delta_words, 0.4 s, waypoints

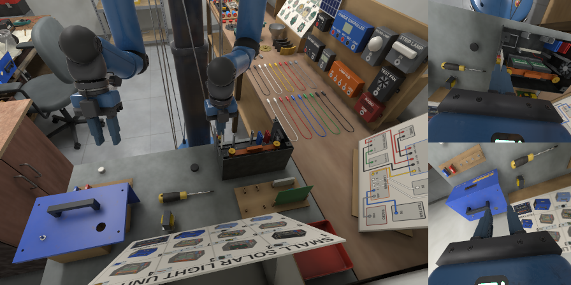R -282 409 359, 1 93 -38, 100 0 2, 33. L 15 526 500, 0 100 0, 98 0 19, 1. Base. Camera 726, -1 76 64, 100 1 0

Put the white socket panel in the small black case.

R right 0 L left 4 down 15 near 2 tipaway 0 close 1 B500500500
